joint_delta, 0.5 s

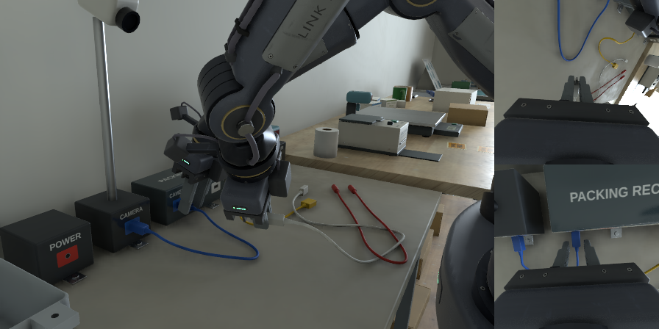R joints -46 69 -28 67 -2 40 35, 599 86 43, 34 0 -94, -1 -100 0, 28. L joints -4 22 -18 119 37 40 -28, 409 158 92, 14 -56 -81, 20 -79 58, 10. Torso joints 537. Base. Camera 163 616 322, 49 -82 -29, -85 -52 2

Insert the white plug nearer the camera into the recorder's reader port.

R531244566769540380424504 L471616571382535534513490 B500500500
